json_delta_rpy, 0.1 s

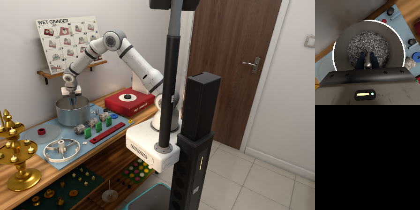R 635 263 920, 29 -10 -95, -32 -95 0, 18. Base. Camera -656 809 1611, 62 -64 -46, -69 -72 6

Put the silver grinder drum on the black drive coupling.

{"arm": {"grip": 0.00}}
